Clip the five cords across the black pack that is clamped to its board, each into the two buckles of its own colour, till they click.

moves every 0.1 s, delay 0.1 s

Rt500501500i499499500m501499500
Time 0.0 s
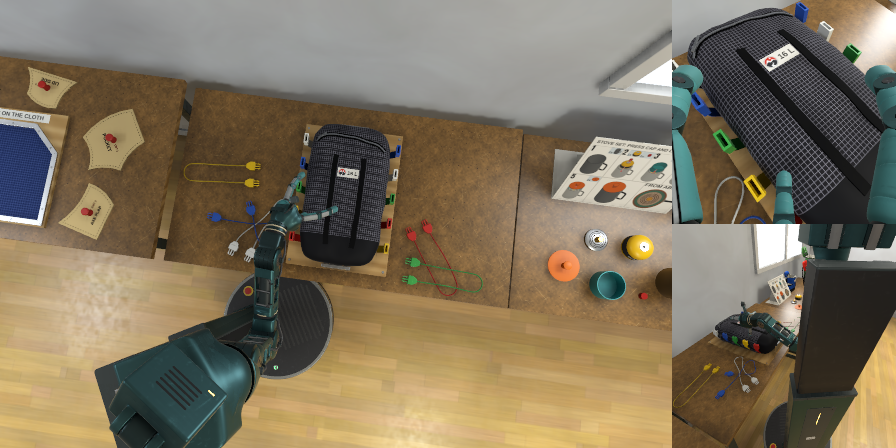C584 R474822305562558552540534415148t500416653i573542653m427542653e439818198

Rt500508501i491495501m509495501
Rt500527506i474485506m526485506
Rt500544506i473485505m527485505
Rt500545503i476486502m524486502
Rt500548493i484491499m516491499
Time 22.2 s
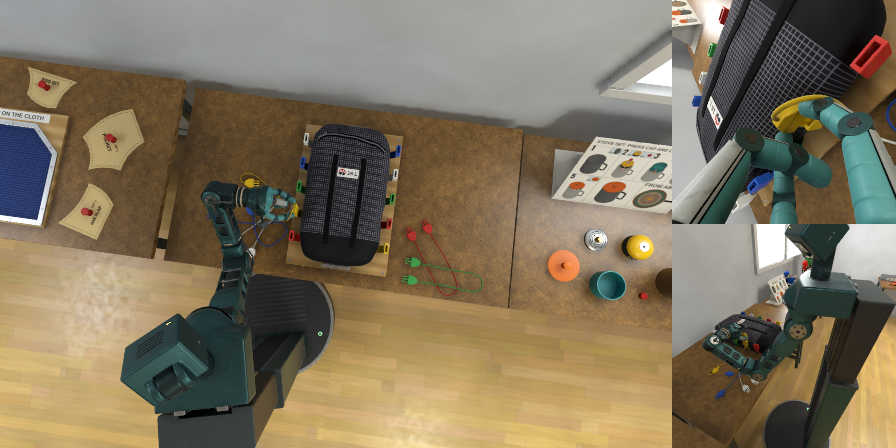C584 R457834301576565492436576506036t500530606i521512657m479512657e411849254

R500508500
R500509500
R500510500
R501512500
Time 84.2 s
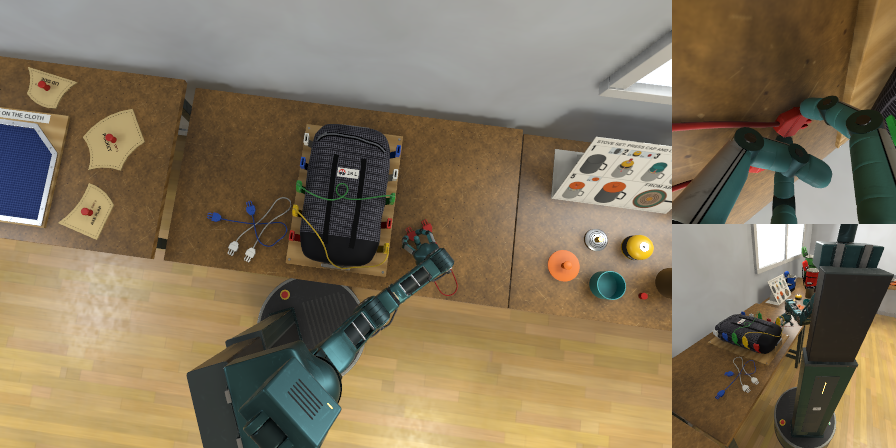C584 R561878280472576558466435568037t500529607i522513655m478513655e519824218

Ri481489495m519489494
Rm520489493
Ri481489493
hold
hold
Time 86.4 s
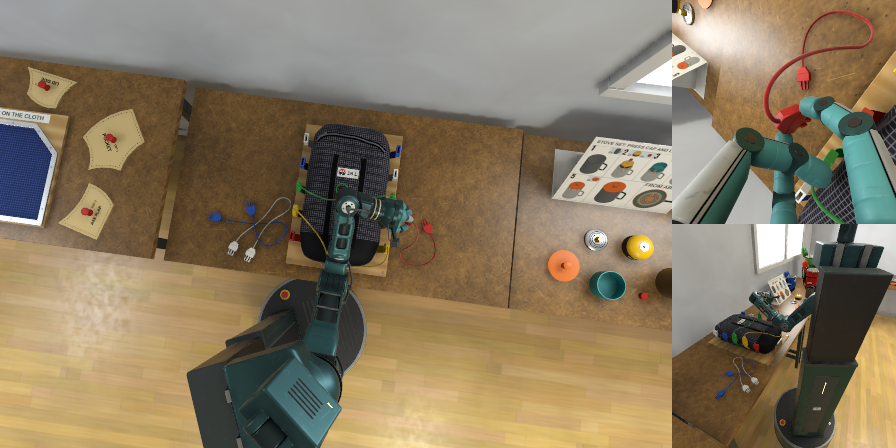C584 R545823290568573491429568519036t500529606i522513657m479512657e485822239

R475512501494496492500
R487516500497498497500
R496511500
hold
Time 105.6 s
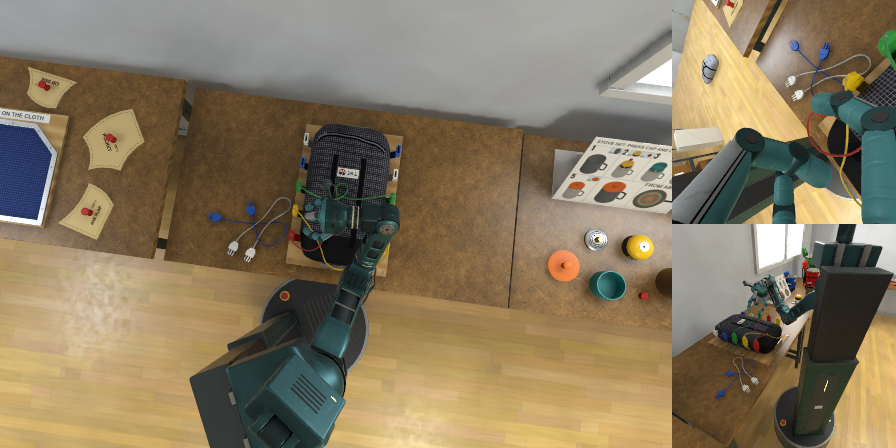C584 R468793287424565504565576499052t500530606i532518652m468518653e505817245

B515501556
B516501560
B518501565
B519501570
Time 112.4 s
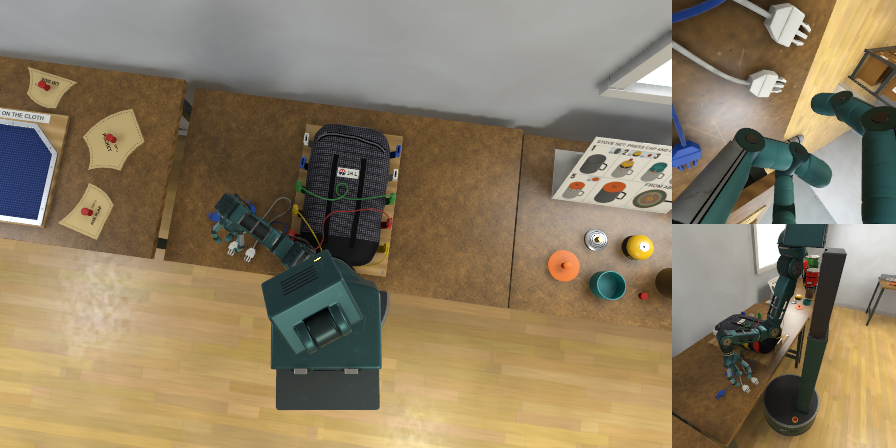C584 R401864277469577443463436433052t500529606i532518652m468518653e465818259

R500500500500500500500
hold
R500501499500500500500
R500510498500497500500
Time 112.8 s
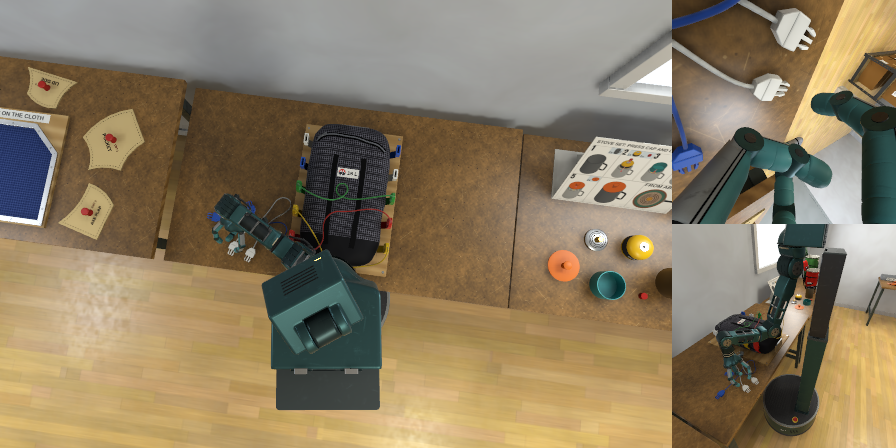C584 R401865277469577444464436432052t500530606i532518652m468518653e465818258

R499520498500494500500
R498524499500495500500
R499523500
R500518500
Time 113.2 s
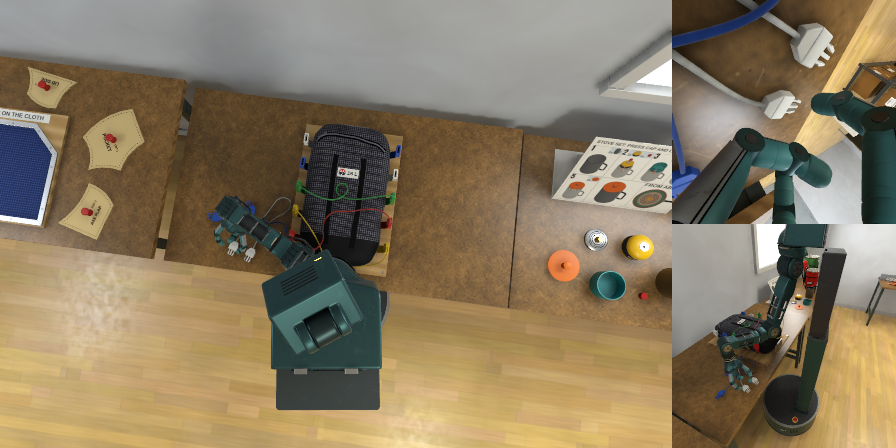C584 R401874276474576441468436431052t500530606i532518652m468518653e464818259

R500513500
R500508500
R500504500
hold
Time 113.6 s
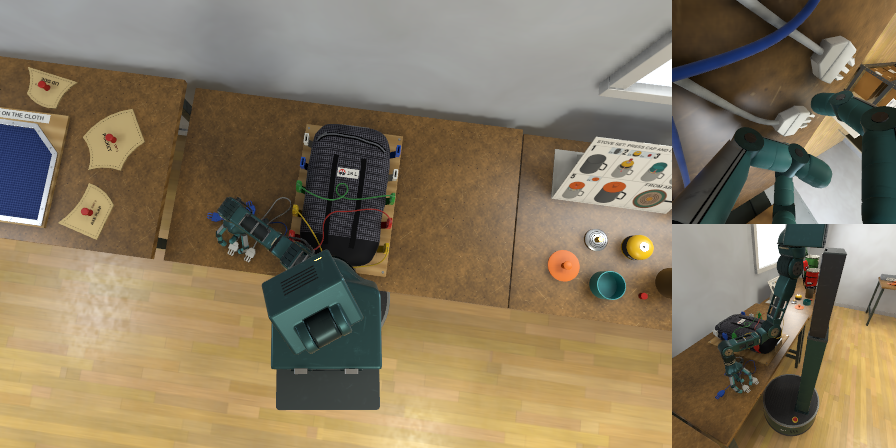C584 R401878276473577442468436431052t500529607i532518652m468518653e464818259

hold
hold
Ri485491501m515491501
hold
Ri484491499m516491499
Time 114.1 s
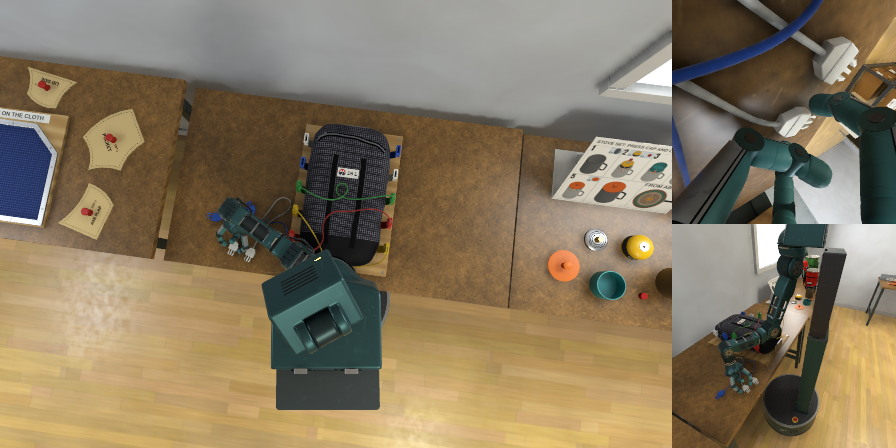C584 R401879276473577442468436430039t500530606i523513654m476514654e464818259

Ri489494498m511493498
Ri483490494m518490494
Ri482490494m519489494
hold
Rm518490493
hold
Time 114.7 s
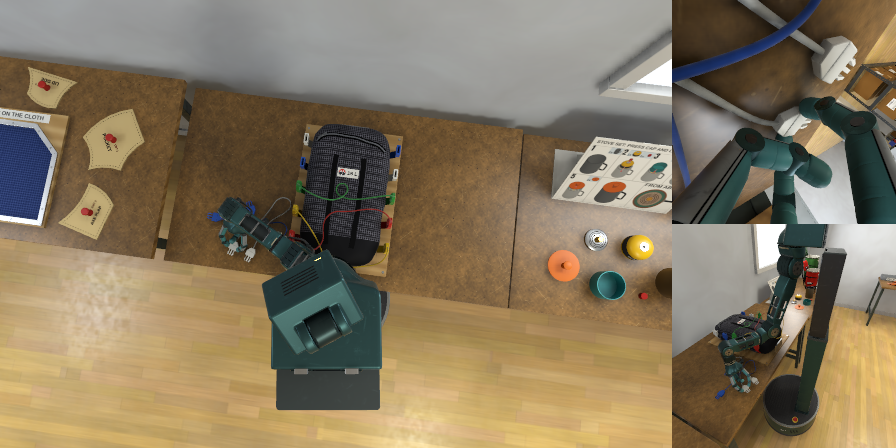C584 R401878276473577442468436431036t500530606i522512656m479512656e464818259

hold
hold
R500491501499501500500
R501480503499503500500
R502476511496511500500
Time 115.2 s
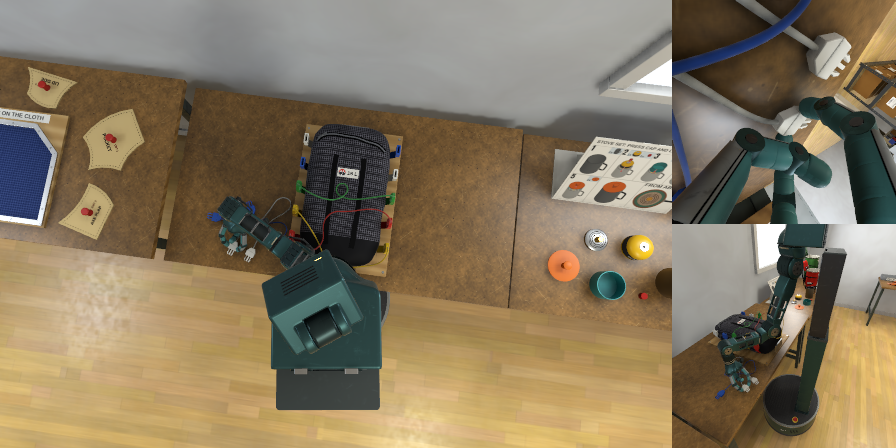C584 R401874277472576442467435432036t500529606i522512656m479512656e465818259

R504479519492520500500
R505483528489528501500
R506488533487534501500
R507489536486536501500
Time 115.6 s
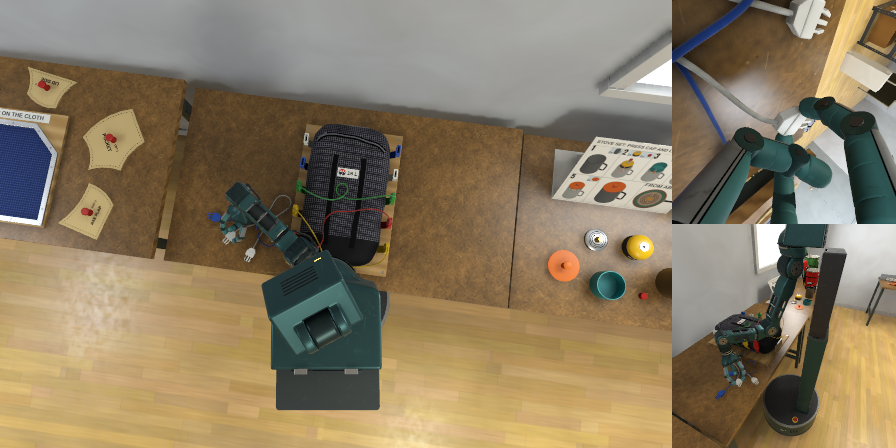C584 R402866288448567447445426461036t500530606i522512656m479512656e468818264

R507489536485536500500
R506489535484535500500
R506488535484535501500
R507487536483535501500
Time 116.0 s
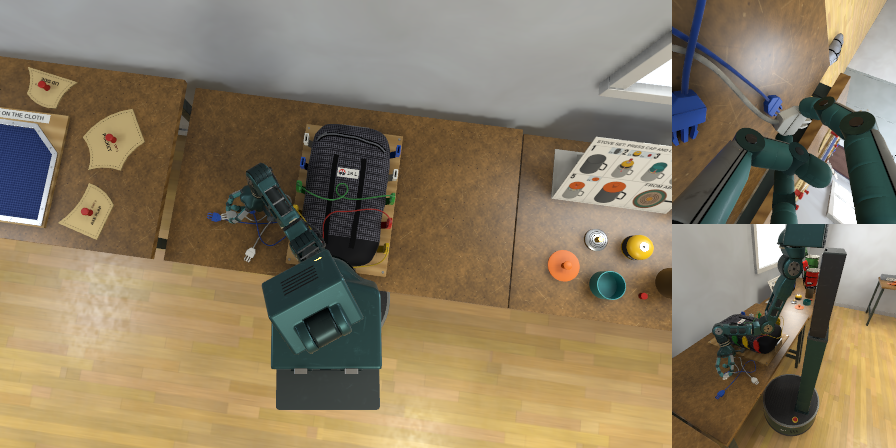C584 R404861304424556468438423512036t500530606i522512656m479512656e472817269

R508487536482534501500
R508486537481534500500
R509485537480533500500
R511485537480532501500
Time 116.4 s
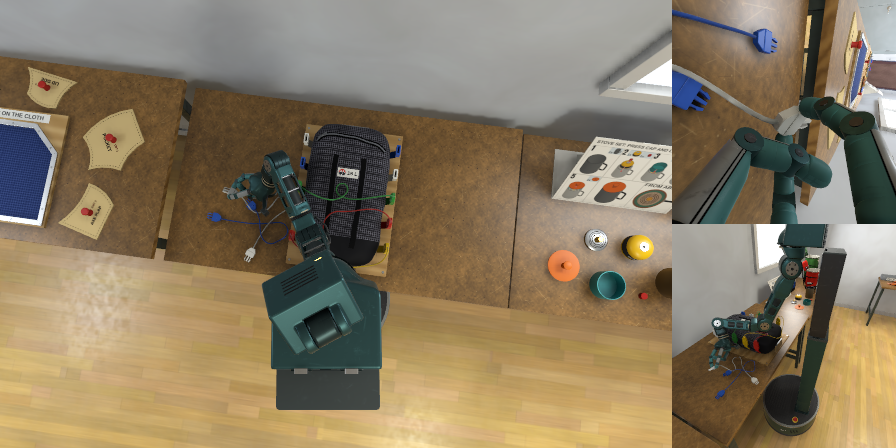C584 R408854321414551495457433561036t500529607i522512656m479512656e475816274

R512484537478532501500
R514483536477532500500
R515482536476531500500
R517481535475530500500
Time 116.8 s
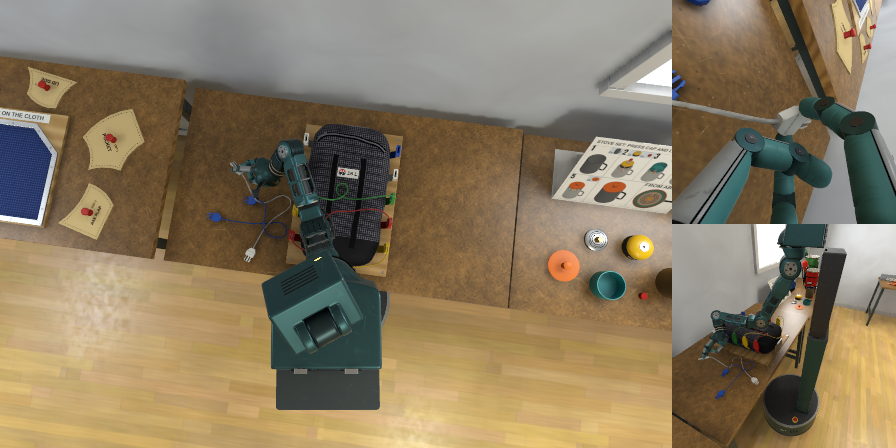C584 R414847338417553519495460592036t500530606i522512656m479512656e478814280

R519481535474529501500
R522480533474529501500
R525478531473528501500
R527478527471526502500
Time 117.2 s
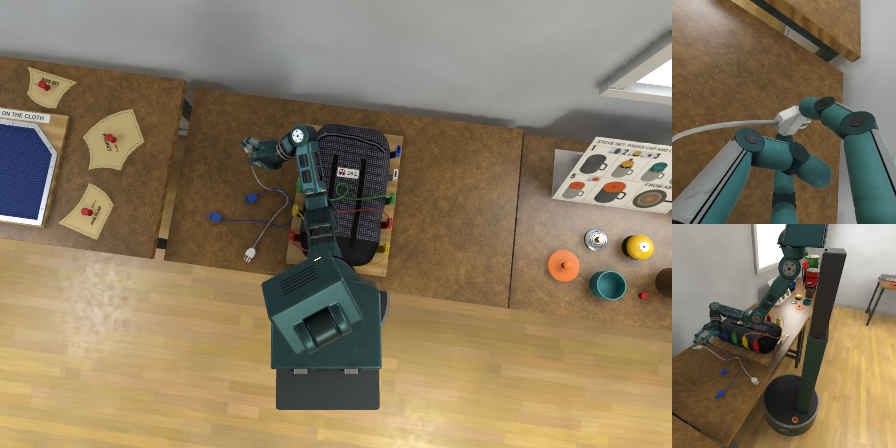C584 R423838353428562530537499593036t500529607i522512656m479512656e482810288

R529478523470525503500
R532478520470525503500
R535479516470524504500
R538481512469523506500
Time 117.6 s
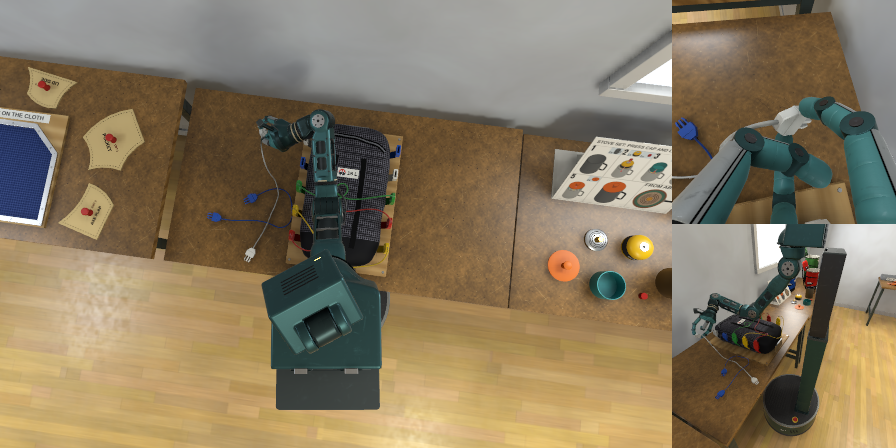C584 R437829362435572524566538564036t500530606i522512656m479512656e488805294

R541483508468522508500
R544486505469521510500
R546492502471520512500
R542501499477517512500
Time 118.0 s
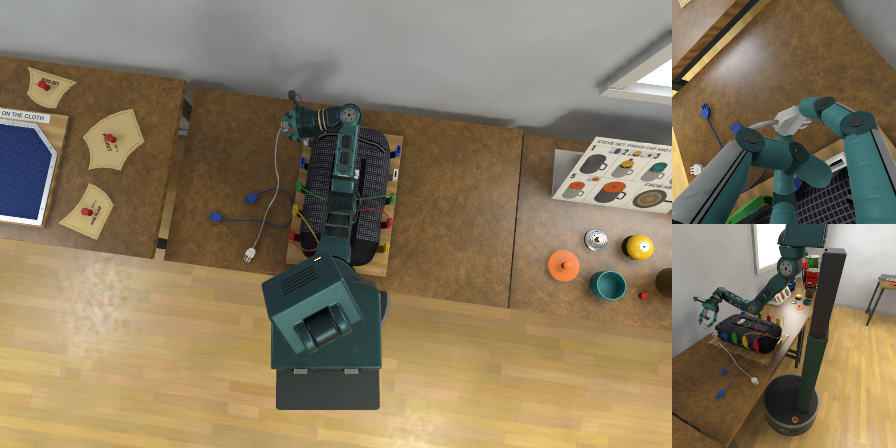C584 R456823364430570512571568516036t500529606i522512656m479512656e498803296

R535509497482514510500
R523514497489510506500
R512515498494506503500
R505510499
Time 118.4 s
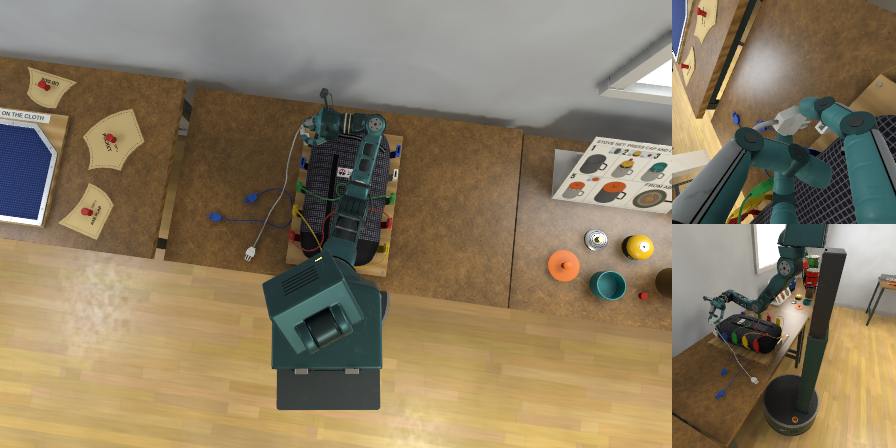C584 R467827363424565510564576491036t500530606i522512656m479512656e504805292

R501504500
R500501500500500500500
hold
R500500500
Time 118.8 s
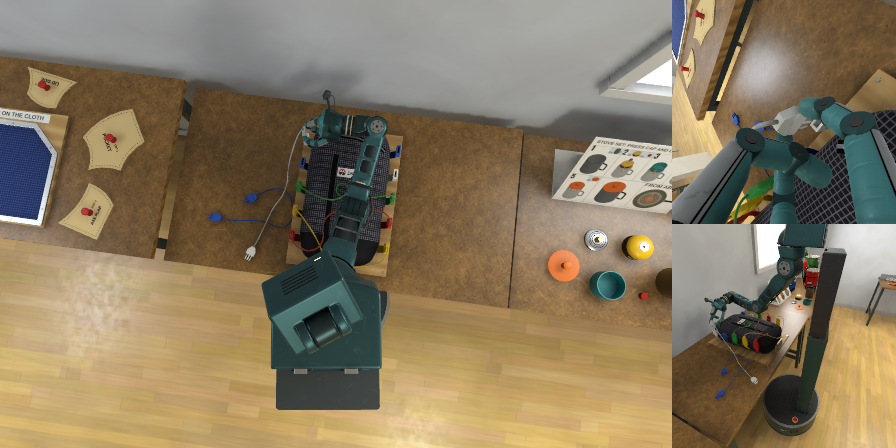C584 R468828363424564510564577491036t500530606i522512656m479512656e504805292

hold
hold
hold
hold
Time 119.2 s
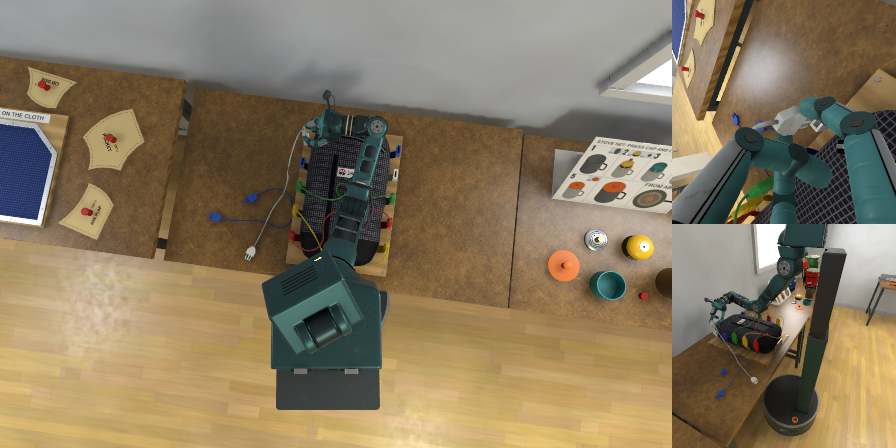C584 R467828363424564510564576491036t500529607i522512656m479512656e504805292

hold
hold
hold
hold
